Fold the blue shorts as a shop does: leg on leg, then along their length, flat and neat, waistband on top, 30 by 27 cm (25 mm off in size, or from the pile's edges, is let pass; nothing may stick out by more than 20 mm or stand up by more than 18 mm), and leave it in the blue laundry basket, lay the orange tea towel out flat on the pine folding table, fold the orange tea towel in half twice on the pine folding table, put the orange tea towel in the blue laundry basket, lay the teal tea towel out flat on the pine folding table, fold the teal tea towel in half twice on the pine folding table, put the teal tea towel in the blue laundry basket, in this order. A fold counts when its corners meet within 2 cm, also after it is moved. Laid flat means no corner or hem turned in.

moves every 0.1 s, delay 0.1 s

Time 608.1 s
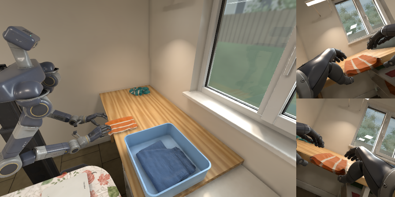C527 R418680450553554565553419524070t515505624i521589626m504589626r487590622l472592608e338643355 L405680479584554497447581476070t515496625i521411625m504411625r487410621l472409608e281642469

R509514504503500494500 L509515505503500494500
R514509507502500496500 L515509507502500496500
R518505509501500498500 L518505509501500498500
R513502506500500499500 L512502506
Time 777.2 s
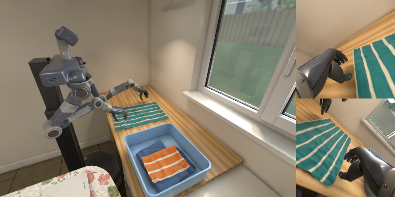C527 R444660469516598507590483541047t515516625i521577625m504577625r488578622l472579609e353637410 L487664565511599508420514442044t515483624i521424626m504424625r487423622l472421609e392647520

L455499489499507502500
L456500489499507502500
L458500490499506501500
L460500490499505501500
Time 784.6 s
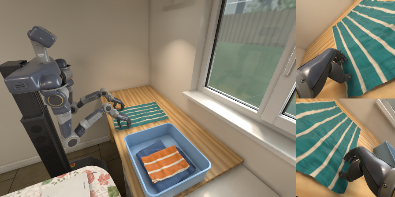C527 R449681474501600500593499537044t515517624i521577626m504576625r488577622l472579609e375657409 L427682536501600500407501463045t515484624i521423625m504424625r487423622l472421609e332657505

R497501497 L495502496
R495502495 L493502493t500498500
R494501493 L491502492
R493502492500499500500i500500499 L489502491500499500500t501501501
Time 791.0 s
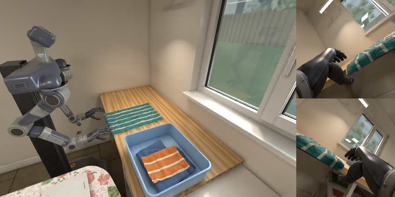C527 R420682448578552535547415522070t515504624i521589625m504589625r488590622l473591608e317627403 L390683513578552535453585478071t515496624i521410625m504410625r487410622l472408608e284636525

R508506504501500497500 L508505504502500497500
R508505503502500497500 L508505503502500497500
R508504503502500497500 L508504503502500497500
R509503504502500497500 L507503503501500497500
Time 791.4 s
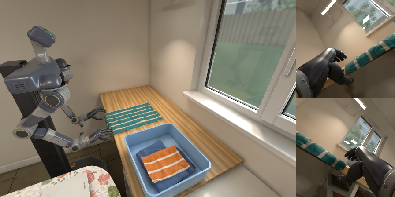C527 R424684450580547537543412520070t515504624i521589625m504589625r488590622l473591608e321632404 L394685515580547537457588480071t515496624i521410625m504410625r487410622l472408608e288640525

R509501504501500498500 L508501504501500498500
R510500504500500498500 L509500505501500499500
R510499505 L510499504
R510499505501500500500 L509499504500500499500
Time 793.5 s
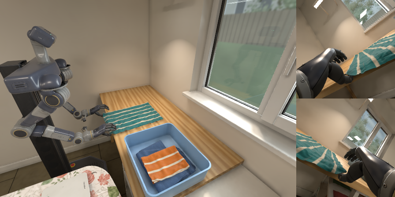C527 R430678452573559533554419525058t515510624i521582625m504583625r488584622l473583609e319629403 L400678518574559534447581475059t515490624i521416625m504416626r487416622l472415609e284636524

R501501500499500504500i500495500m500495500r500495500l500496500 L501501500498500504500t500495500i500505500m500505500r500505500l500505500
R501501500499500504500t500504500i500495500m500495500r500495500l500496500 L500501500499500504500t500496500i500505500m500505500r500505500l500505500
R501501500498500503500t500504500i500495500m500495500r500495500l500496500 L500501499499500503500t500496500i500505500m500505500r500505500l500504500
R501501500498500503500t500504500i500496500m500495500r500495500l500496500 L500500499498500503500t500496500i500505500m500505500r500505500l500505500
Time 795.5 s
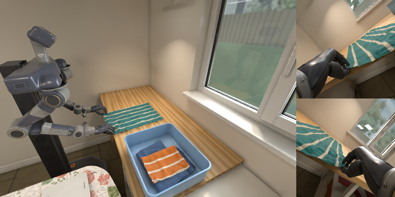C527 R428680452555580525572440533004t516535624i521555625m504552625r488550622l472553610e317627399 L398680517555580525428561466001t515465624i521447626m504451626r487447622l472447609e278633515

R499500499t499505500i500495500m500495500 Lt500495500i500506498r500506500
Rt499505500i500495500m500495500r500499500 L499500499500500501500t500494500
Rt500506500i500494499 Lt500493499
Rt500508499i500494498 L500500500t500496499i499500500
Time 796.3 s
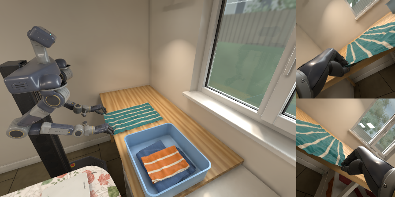C527 R428680452553581524573441534000t514538625i522549625m504548626r488547621l472549609e317626399 L397681517553581524427559466000t515461625i521450625m504452626r487453622l473451609e278633514

Rt505534484 Lt504469485i498517492
hold
hold
Lm502508496
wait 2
R502497501500500501500 L502496501499500501500
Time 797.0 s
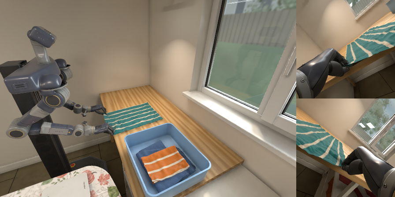C527 R428680452553581524574441534000t513540625i520550625m502548626r488547621l472549609e317626399 L397681517553581524427559466000t515458624i522449626m502454625r487453622l473451609e278633514

R505491502499500503500 L505491503499500503500
R509486504498500504500 L508487505498500505500
R511484505497500505500 L510484505497500505500
R513483506497500506500 L512482507497500505500
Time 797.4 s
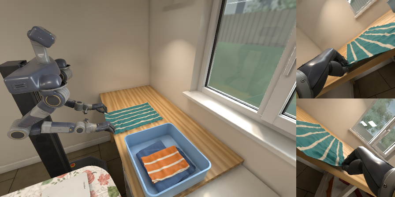C527 R431675453548585522577447535000t513540625i520550625m502548626r488547621l472549609e319629398 L400676518548585522423553464000t515458624i522449626m502454625r487453622l473451609e279634510

R514482507497500507500 L514481508498500506500
R515480508497500507500 L515480508497500507500
R517480508496500507500 L516481508496500508500
R518480509496500507500 L517481508496500508500
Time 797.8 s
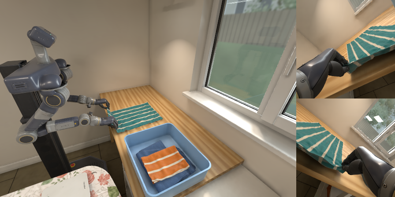C527 R438667456539590518582457538000t513540625i520550625m502548626r488547621l472549609e329639399 L407667522539590518418543462000t515458624i522449626m502454625r487453622l473451609e288642514

R518480509497500508500 L518480508497500508500
R518480509497500508500 L519480508497501508500
R519481509496500508500 L519480508496501508500
R519482509496500508500 L518481509496500507500
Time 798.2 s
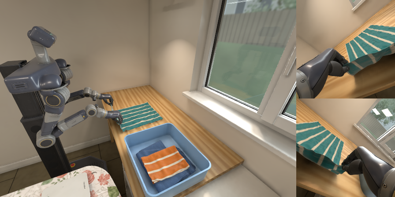C527 R446658460528595513586469540000t513541625i520550625m502548626r488547621l472549609e350652405 L415659525528595512414531460000t515458624i522449626m502454625r487453622l473451609e307653511

R518482509496500507500 L518482510497500507500
R517482508496500507500 L517483509498500507500
R516483508497500507500 L516483509497500507500
R515485508498500506500 L514484509497500506500
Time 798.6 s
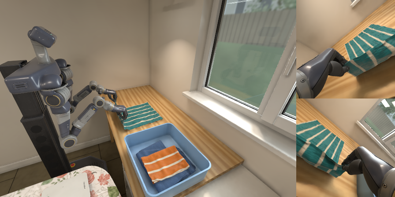C527 R454651464518598508589481541000t513541625i520550626m502548626r488547621l472549609e379657409 L423651529518598508411519459000t515457624i522449626m502454625r487453622l473451609e333657505

R514486508498500505500 L513486508498500505500
R512487507497500505500 L512488507498500505500
R510489506498500504500 L510489506498500504500
R507493503499500502500 L506493504
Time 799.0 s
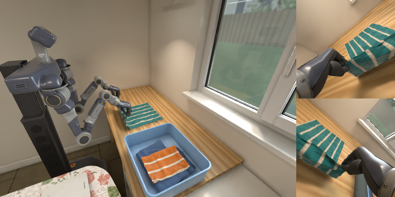C527 R459646467510599505590489541000t513541624i520550626m502548626r488547621l472549609e397654413 L428646532510599504409511459000t515457624i522449626m502454625r487453622l473451609e350655503

R502497501 L502497501
R498499500500500500500
L498499499500500500500
hold
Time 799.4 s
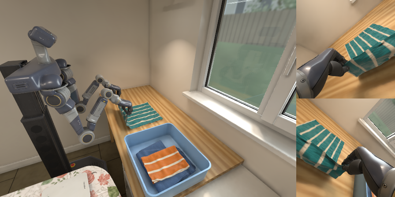C527 R460645467510599504590490541000t513541624i520550626m502548626r488547621l472549609e398654414 L429645533510599504409511459000t515457624i522449626m502454625r487453622l473451609e352655503

hold
hold
B502500500
B511501500
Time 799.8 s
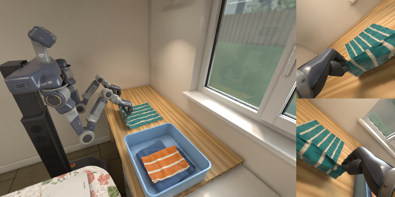C527 R460645467510599504590489541000t513541624i520550626m502548626r488547621l472549609e399654414 L429645533510599504409511459000t515457624i522449626m502454625r487453622l473451609e352655504

B524501500
B537502501
B545503501
B549503501
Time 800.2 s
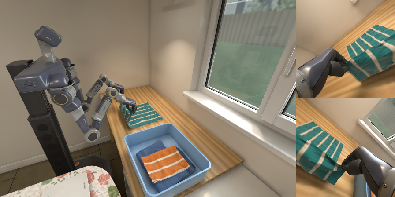C527 R470645473510599504590489542000t513541624i520550626m502548626r488547621l472549609e407654418 L439645538510599505410511459000t515457624i522449626m502454625r487453622l473451609e360655508

L500500501 B548503501
B543503501
B535502500
B524501500
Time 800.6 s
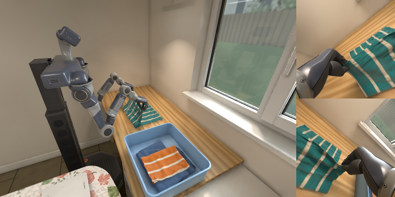C527 R489646483509599504590490542000t513541624i520550626m502548626r488547621l472549609e425654428 L458646549509599504410510458000t515457624i522449626m502454625r487453622l473451609e379655518

B511501500
hold
hold
hold
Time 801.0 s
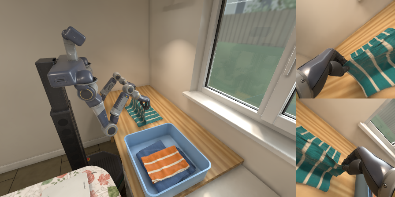C527 R492645485510599504590489542000t513541624i520550626m502548626r488547621l472549609e431654431 L460645550510599504410511459000t515457624i522449626m502454625r487453622l473451609e384655521

hold
hold
hold
hold
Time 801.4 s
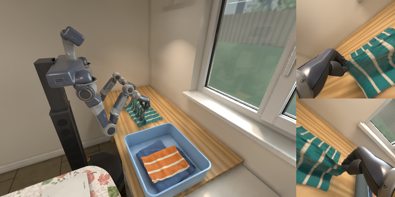C527 R493645485509599504590490542000t513541624i520550626m502548626r488547621l472549609e431654431 L461645551510599504410510459000t515457624i522449626m502454625r487453622l473451609e384655521

hold
hold
hold
hold
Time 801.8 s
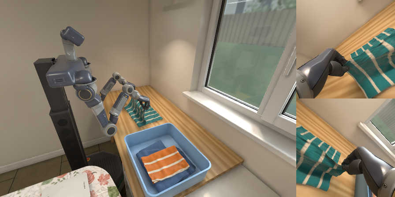C527 R493645485510599504590490542000t513541624i520550626m502548626r488547621l472549609e431654431 L461645551510599504410511459000t515457624i522449626m502454625r487453622l473451609e384655521

hold
hold
hold
hold
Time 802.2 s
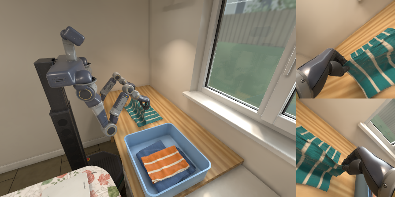C527 R493645485510599504590490542000t513541624i520550626m502548626r488547621l472549609e431654431 L461645551510599504410511459000t515457624i522449626m502454625r487453622l473451609e384655521

hold
R503503501499500501500 L502503501499500501500
R506507502499500503500 L506507503499500503500
R508510504498500504500 L508510504498500504500
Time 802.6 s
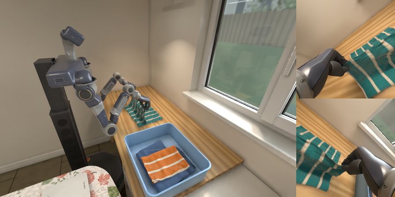C527 R494647486507600503590492542000t513541624i520550626m502548626r488547621l472549609e432654432 L462647551507600503409508458000t515457624i522449626m502454625r487453622l473451609e386654521

R510512504498500504500 L509511504498500505500
R511513504498500505500 L510513505498500505500
R512513505498500506500 L511513505498500505500
R512514506497500506500 L512514506497500505500
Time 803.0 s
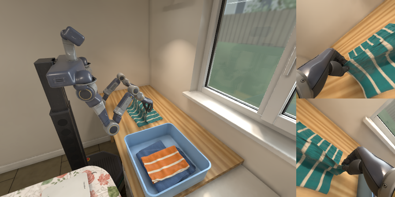C527 R499653488499600500591501542000t513541624i520550626m502548626r488547621l472549609e436652433 L467653553499600500409499458000t515457624i522449626m502454625r487453622l473451609e390653521

R513514506497500505500 L513515506497500506500
R515515506497501506500 L513515506497500506500
R515516506497500507500 L514515507497500506500
R515516506497500507500 L515516508497500507500
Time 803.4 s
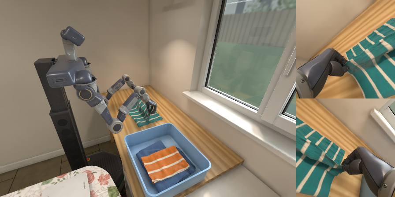C527 R505660490489599495590512542000t513541624i520550626m502548626r488547621l472549609e443649435 L473660556490599495410489459000t515457623i522449626m502454625r487453622l473451609e397650522

R516515507497500506500 L515516507497500507500
R516515508496500506500 L515516507497500507500
R516516507496500507500 L515516508496500507500
R517515507497500507500 L516515508496500507500
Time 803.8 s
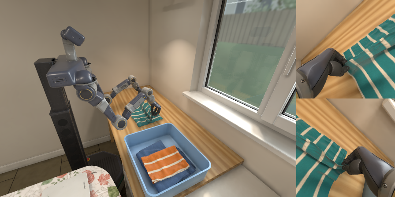C527 R512667493478597489588524540000t513541624i520550626m502549626r488547621l472549609e450644439 L480667559478597490412476460000t515456623i522449626m502454625r487453622l473451609e406645525

R517514507497500507500 L516514508497500507500
R516514507497500507500 L515514507497500507500
R515513508497500506500 L514513507497500506500
R515512507497500506500 L514512507498500506500
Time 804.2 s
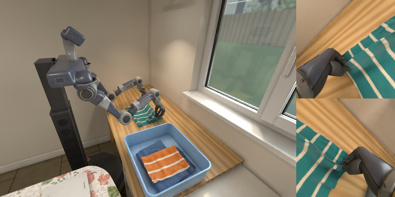C527 R519673496468594486585535539000t513542624i520551626m502549626r488547621l472549609e456639443 L486673562468594485415465461000t515456623i522448626m502454625r487453622l473451609e412640528

R515511506497500505500 L514511507498499506500
R513509506497500505500 L513509506497499505500
R512508506498500505500 L512507506497500504500
R511506506498500504500 L511506506498500504500
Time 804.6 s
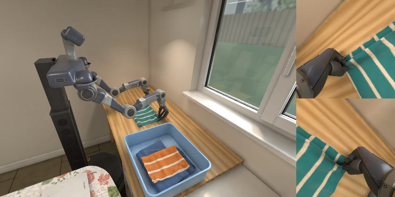C527 R526678499459589481581545538000t512542624i520551626m502549626r488547621l472549609e465628450 L493678565459589481419455463000t515456623i522448626m502454625r487453622l473451609e422630534

R509504504498501503500 L509504504499500503500
L504502502
R500500500500500500500 L500500500500500500500
hold
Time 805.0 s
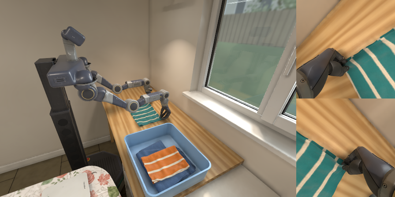C527 R529680500456587480580549536000t512542624i520551626m502549626r488547621l472549609e468622454 L496680566456588480420452463000t515456623i522448626m502454625r487453622l473451609e425625537

hold
hold
hold
R498498499 L498499500
hold
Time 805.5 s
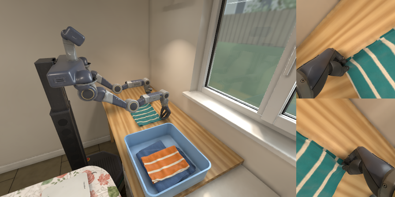C527 R529679500456587480580548536000t512542624i520551626m502549626r488547621l472549609e468622454 L495680566456588480420452463000t515456623i522448626m502454625r487453622l473451609e425625537

hold
L498499499
hold
R498499499
hold
R499499499
R501499500
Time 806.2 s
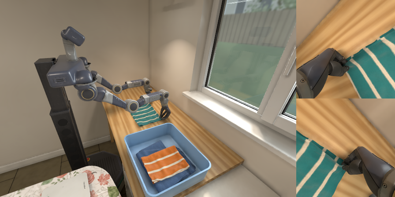C527 R529679500456587480580548536000t512542624i520551626m502549626r488547621l472549609e468622454 L495679566456588480420452463000t515456623i522448626m502454625r487453622l473451609e425626537

R502499501
R502499502
R501499502
hold
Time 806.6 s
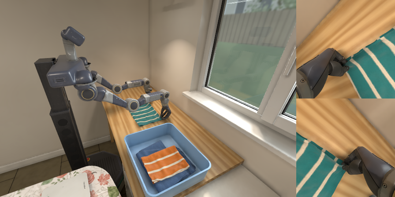C527 R530679501456587480580549536000t512542624i520551626m502549626r488547621l472549609e469620455 L495679566456588480420452463000t515456623i522448626m502454625r487453622l473451609e425626537

hold
hold
R500496499501500499500t506526487i499485493m503492495r500502501l500502500 L501496501t503478489i497516493m502505496r500498500l499498500
R502493499501500498500t504508495i501499498m502504498r498513503l499507501 L503494502501500498500t501495496i498501498m501494499r499491501l498489501
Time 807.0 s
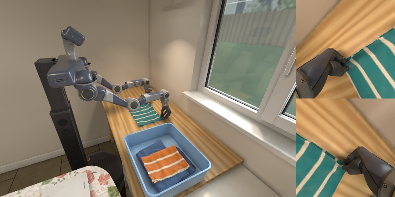C527 R530679501456588480580548537000t513542624i522550626m502549626r488547622l472550609e469620455 L496679566456588480420452464000t515456623i522448626m503454625r487453622l473451609e426625537

R501495499501500497500t502487500i499516500m501518500r499519501l499520501 L504494502502500497500t500516501i499486500m501481501r499478500l497480501
R500497500502500496500t501478501i497520501m501518500r499523501l500521500 L502497501502500496500t500523502i499481500m500478502r499478500l500479500
R500498500502500495500t501474502i498519500m501514499r501512498l501515499 L502497501502500495500t500526502i499482499m501478500r501484500l501487499
R501498500503500494500t500486500m501510499r501507498 L502498501503500494500t500514501i499490499m501489499r501493500l501493499
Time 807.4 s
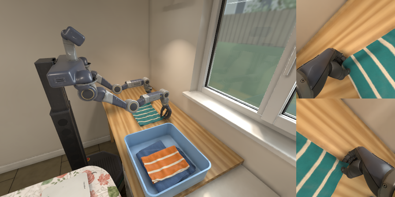C527 R532678501461590482582543537022t515529624i522565626m503566626r486568623l472569610e468622454 L497678567461590482418457462022t515471624i521434626m503435626r486432622l471431610e425626536

R501499500504500492500t500496500r501503498l501504499 L502499501504500492500t500504500i500497499l501496499
R500499500505500490500t500501500i500501500m500503500 L501499501505500490500
R500499500505500489500 L501500501505500489500
R500500500505500488500l500501500 L501500500505500488500
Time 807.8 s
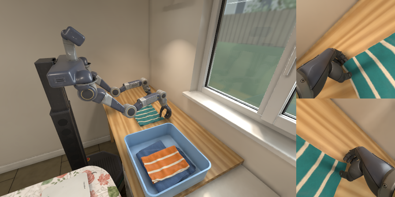C527 R533678502475596489588527540037t515521624i521573625m504572625r487573621l473574609e462632448 L500678568475596489413472460037t515479624i521428625m504427625r487428622l472425609e419634532

R500501500506500488500 L501501501506500488500
R499502500506500488500 L501502501506500488500
R499502499506500488500 L501502500506500488500
R498502500506500488500 L500502500506500488500
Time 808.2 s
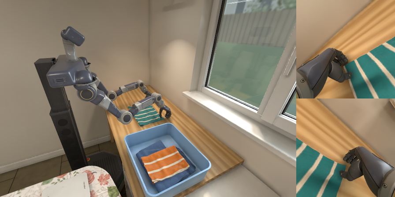C527 R534679502492600496591509541037t515521624i521572625m504572625r487573621l473575609e457638444 L501679569491600496410490459037t515479624i521428625m504427625r487428622l472425609e413640530

R498500499506500489500 L499500500506500488500
R497499499505500490500 L498499499505500489500
R497498499504500491500 L499499500504500491500
R498498499503500493500 L499499500503500494500
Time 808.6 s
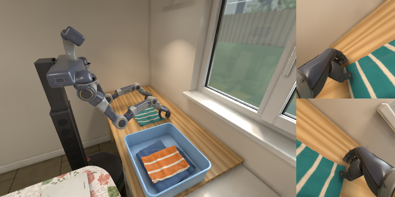C527 R534679502510599505590489541037t515521624i521572625m504572625r487573621l473575609e447646438 L502679569510599505410511459037t515479624i521428625m504427625r487428622l472425609e403647526

L500499500501500497500
R499500500
hold
hold
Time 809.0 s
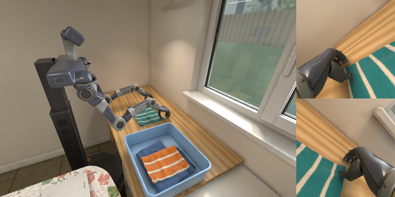C527 R534679502512599506590486541037t515521624i521572625m504572625r487573621l473575609e446647438 L502679569512599506410514459037t515479624i521428625m504427625r487428622l472425609e402648526

L499499500
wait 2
R502497501 L502498503
R505497502 L504497505
R505501502 L505501505
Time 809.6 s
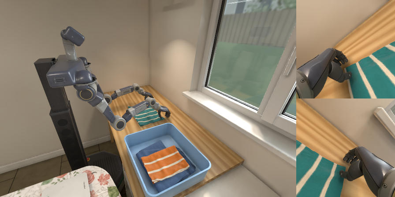C527 R534678502512599506590486541037t515521624i521572625m504572625r487573621l473575609e446647438 L503678570512599506410514459037t515479624i521428625m504427625r487428622l472425609e402647527

R504506501 L505505504
L502504502
R500501500
L499499500
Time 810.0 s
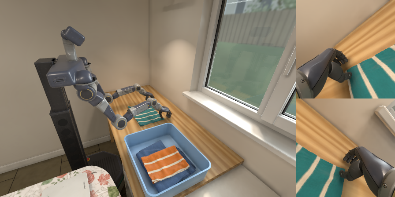C527 R536680503512599506590486541037t515521624i521572625m504572625r487573621l473575609e447646439 L505680571512599505410513459037t515479624i521428625m504427625r487428622l472425609e404646528

hold
R499499500
hold
R499500500 L499501499
R499502500 L499502499
